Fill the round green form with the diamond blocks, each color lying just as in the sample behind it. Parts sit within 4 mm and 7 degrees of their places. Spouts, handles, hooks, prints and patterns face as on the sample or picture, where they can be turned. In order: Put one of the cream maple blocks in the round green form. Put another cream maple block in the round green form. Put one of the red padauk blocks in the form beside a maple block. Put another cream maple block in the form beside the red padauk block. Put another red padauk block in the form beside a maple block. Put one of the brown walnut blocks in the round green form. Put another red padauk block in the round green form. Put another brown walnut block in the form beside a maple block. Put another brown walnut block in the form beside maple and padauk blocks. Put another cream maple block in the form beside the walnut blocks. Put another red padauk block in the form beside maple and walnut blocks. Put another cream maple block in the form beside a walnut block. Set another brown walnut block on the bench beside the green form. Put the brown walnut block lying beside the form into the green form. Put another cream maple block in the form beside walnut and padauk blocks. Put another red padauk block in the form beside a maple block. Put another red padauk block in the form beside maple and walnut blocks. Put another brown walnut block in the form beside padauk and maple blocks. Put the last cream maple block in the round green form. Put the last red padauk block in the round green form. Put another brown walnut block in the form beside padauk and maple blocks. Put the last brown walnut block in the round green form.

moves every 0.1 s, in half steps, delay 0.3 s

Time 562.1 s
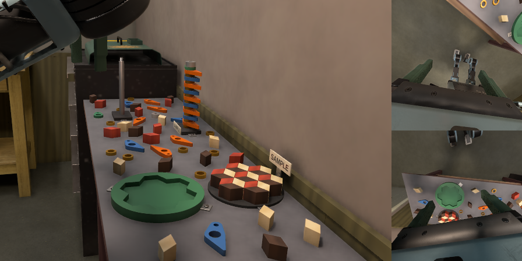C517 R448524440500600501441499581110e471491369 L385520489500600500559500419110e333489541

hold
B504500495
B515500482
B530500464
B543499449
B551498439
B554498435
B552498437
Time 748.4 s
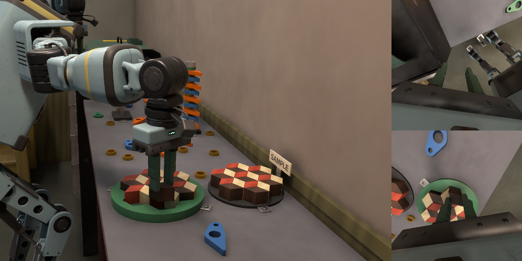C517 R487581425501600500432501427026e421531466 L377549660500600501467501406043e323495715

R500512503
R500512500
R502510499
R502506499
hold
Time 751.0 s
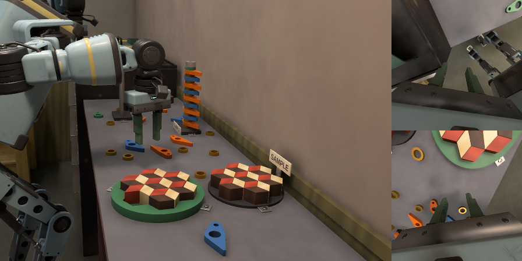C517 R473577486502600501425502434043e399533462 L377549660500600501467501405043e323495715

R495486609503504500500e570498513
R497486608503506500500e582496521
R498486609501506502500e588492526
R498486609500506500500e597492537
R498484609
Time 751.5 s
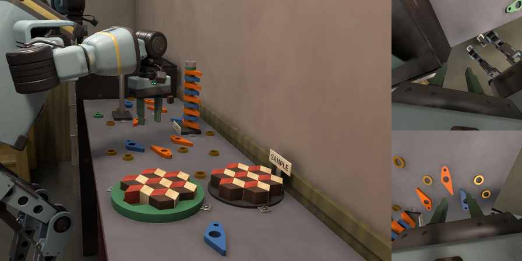C517 R471573516501600501422502437043e414531464 L377549660500600501467501406043e323495715

R501482610502504499500
R500486608501506502500
R500484608501506502500
R503486608500506500500
R503488608500506500500
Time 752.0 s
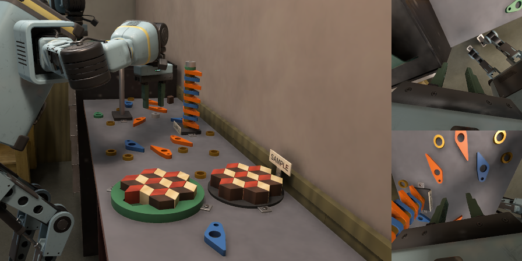C517 R471569546501600501419502441043e441529476 L377549660500600501467501405043e323495715

R503488608e574488597 Le498500501
R503488608502504499500
R503488608502506499500
R503494608500506500500
R503496608500506500500
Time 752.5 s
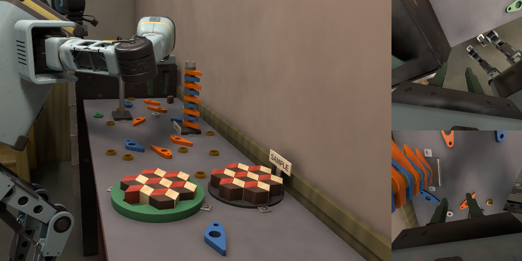C517 R471565576500600501416501445043e465528500 L377549660500600501467501405043e323495715

R503500608
R504502610502504499500
R505504609502506499500e510492602
R504506607502506499500e502488601
R506510606502504499500
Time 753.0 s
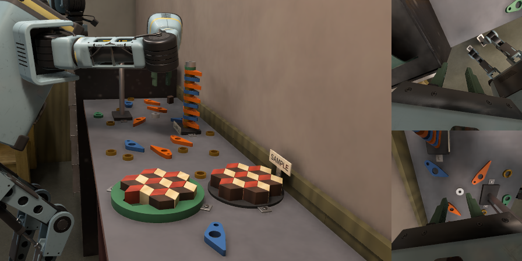C517 R472563606500600500414500450043e477526530 L377549660500600501467501406043e323495715

R507516607502504499500
R509526606500506500500
R509528603
R509536601502504499500
R510544598502506499500
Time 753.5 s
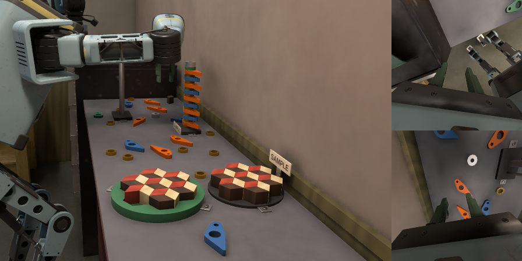C517 R473566635501600500411501454043e477525559 L377549660500600501467501405043e323495715

R510548589502506499500
R509550575502504499500
R509544552502504499500
R507534528
R506520511502502499500
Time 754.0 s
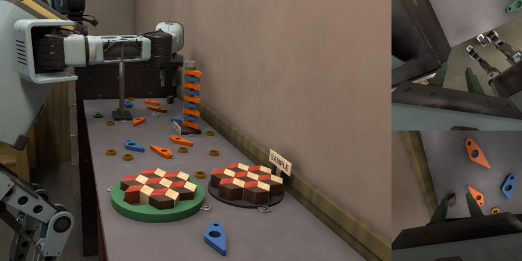C517 R475575660500600500409500458043e468528586 L377549660500600501467501405043e323495715

hold
hold
R501512502
R502522506502502499500
R501526504
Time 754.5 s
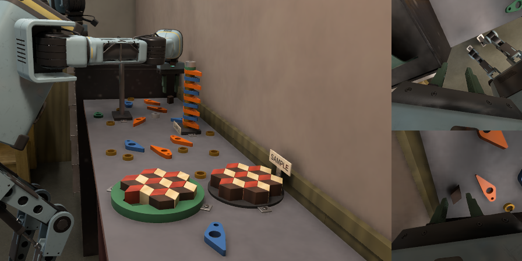C517 R476583670501600500408501461043e463532594 L377549660500600501467501406043e323495715

R500522503
R500514500
R500506500
hold
R500502500
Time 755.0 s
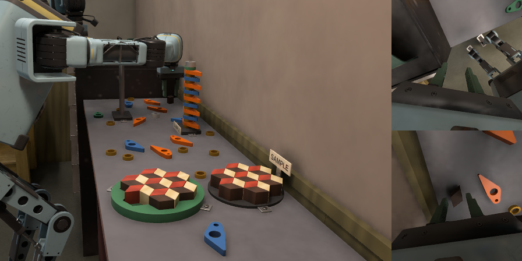C517 R477588671501600501408502462043e463534594 L377549660500600501467501405043e323495715

R500500500500500500480
hold
hold
hold
R500498500
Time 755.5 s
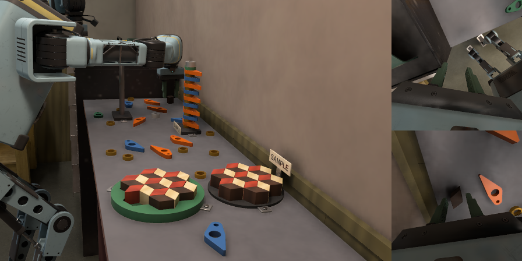C517 R477589671502600501408502462040e463535594 L377549660500600501467501405043e323495715

R500482500500500500496
R500460497
R499436483500494500500
R495424463498488501500
R493428437500486503500
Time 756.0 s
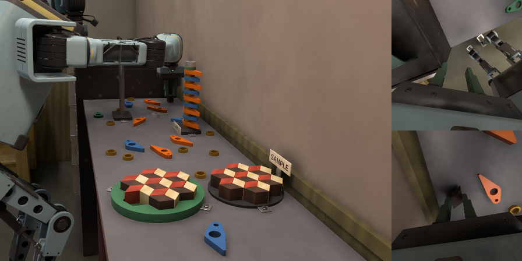C517 R477586671502600501408502462026e463534594 L377549660500600501467501405043e323495715

R489444414501484502500
R489458401498482501500
R490468395498482501500
R489474394498482501500
R490478392498482501500e522490397
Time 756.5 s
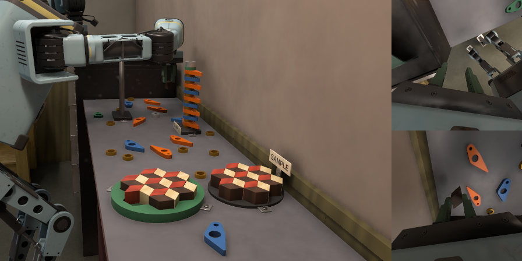C517 R475569655501600502413502451026e471526581 L377549660500600500467500405043e323495715

R492484391498482501500
R493488390498480501500
R495492391498480501500
R496496390498482501500
R496498390498482501500
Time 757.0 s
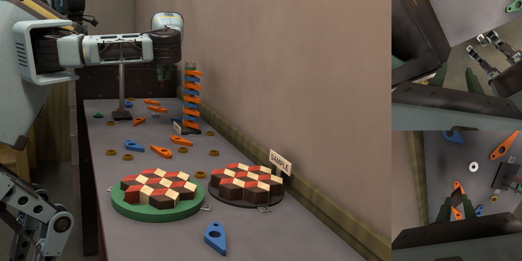C517 R472563626501600502423502437026e478524553 L377549660500600501467500406043e323495715

R496500390498482501500
R498504389498482501500
R498506389498482501500
R499508390498482501500
R500510392500482500500
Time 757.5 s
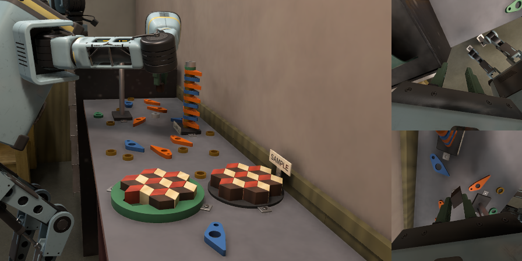C517 R471562596501600502435502424026e476526524 L377549660500600500467500405043e322495715

R500512392500482500500
R500512389498482501500
R502514391498482501500
R503516392500482500500e408510415
R502516391499482498500
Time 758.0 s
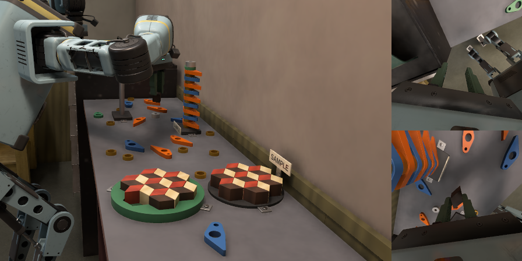C517 R471564569501600502448502415026e461528494 L377549660500600500467500406043e323495715

R502514391499482498500
R502514391498482501500
R502514391498482501500
R502514391499482498500
R502512391499480498500
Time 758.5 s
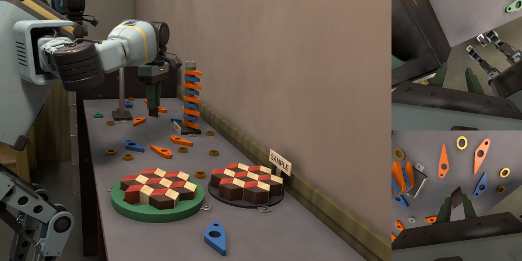C517 R471569536501600502465502407026e435530472 L377549660500600501467501406043e322495715

R502510391500480500500
R503510392500482500500
R505510391499482498500
R503508389497480500500e452506495
R502508391497480500500
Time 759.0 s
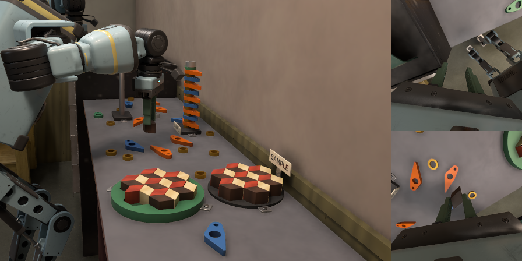C517 R472573506500600502481502402026e410530463 L377549660500600501467501405043e322495715

R502508391499482498500
R503506389499482498500e479500499
R505504391498482501500e487502500
R503504392498482501500e500500500
R503502392499480498500e503498500
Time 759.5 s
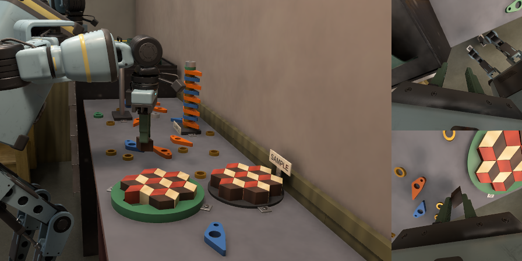C517 R472575476501600501498502400026e397531462 L377549660500600501467500405043e323495715

R505502391499480498500e513496500
R505502391498482501500e527496501
R505502401498482501500
R505504414497482500500
R504508438497484500500
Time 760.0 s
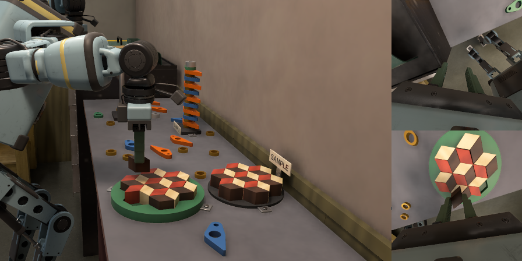C517 R473576446501600502516501401026e397531462 L377549660500600501467501406043e323495715

R503510462499488498500
R503508485
R503502497500498500500
hold
hold
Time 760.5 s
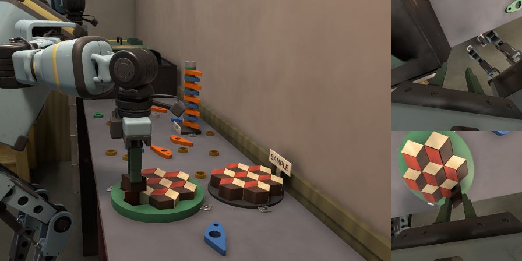C517 R473578428501600501529500404026e404529463 L377549660500600501467501405043e322496715

R501508502
R503514503
R503520503
R503522503
R501520502
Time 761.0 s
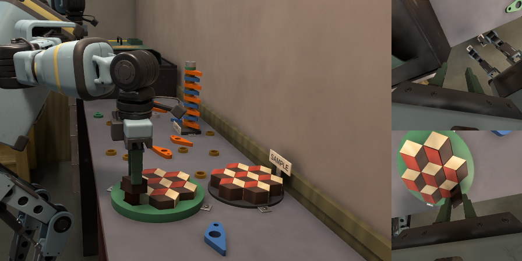C517 R473579428501600501529501404026e404530463 L377549660500600501467501405043e323496715

R500516503
R501514502e500512500
R501514502e500512500
R500512500e500508500
R499510498
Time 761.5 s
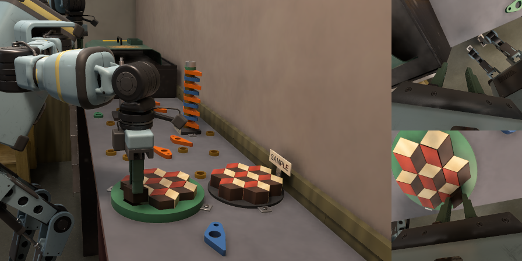C517 R474584428501600501529501404026e404531463 L377549660500600501467501406043e323496715

R500506500
R500502500
hold
hold
hold
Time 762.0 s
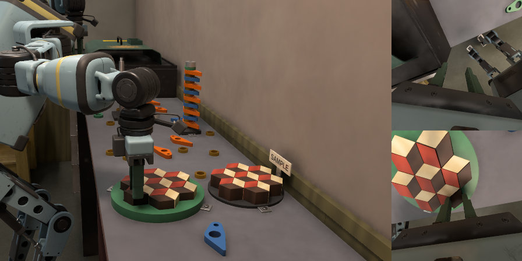C517 R474587429501600501529501404026e404534463 L377549660500600501467501406043e323496715

R500500500500500500510
hold
R499490498
R497472497
R484460487
R465454472500500500493
R449456459500500500507
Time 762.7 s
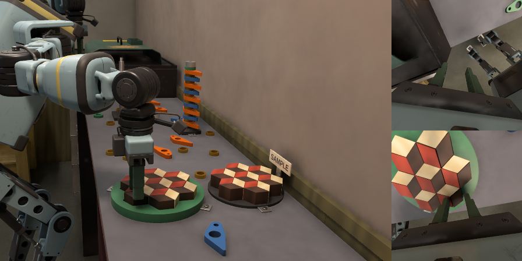C517 R474586428501600501529501404036e404533463 L377549660500600501467501405043e323495715

R444462453e473488499
R443466451e480490498
R443468451e482484499
R440466451e484480500
R441466450e488480502
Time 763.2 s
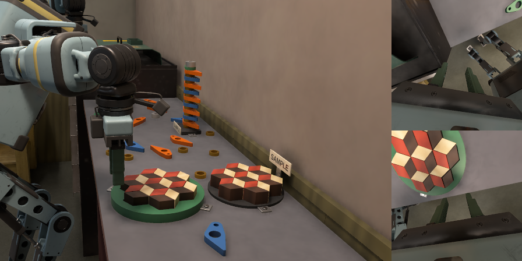C517 R464575420501600501529500404043e399528462 L377549660500600501467501406043e323495715

R449472456e496482501
R463480470
R479490484
R492496493
hold
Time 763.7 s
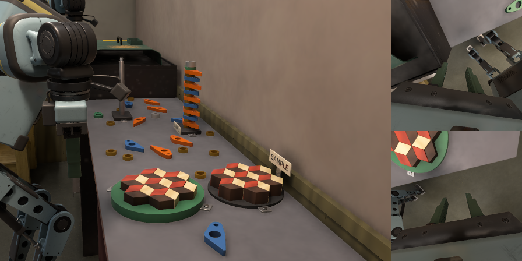C517 R448566407501600501529501404043e396523462 L377549660500600501467501406043e323495715

hold
hold
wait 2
R502500499500502500500
hold
R500500500
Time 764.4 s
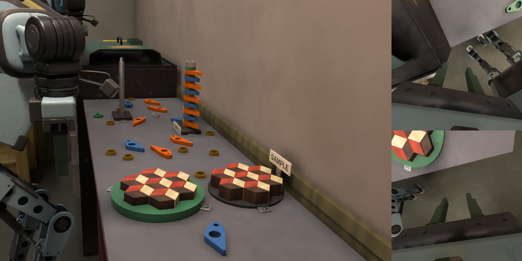C517 R445565405501600501529500404043e395522463 L377549660500600501467501405043e323495715

hold
hold
hold
hold
hold
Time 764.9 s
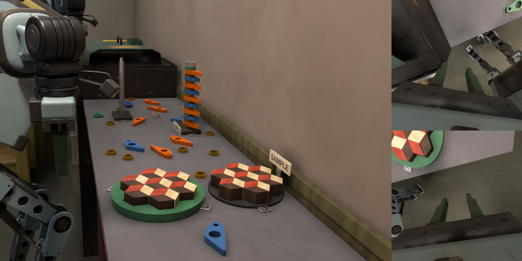C517 R445565405501600501528500404043e396522463 L377549660500600501467501405043e323495715

hold
hold
hold
hold
hold
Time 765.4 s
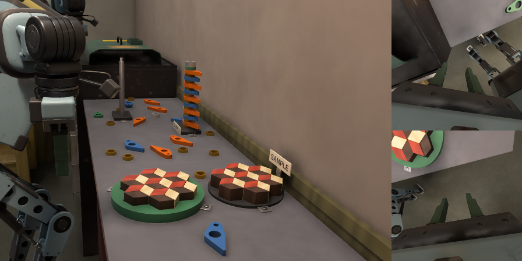C517 R445565405501600501528500404043e395522463 L377549660500600501467501405043e323495715

done
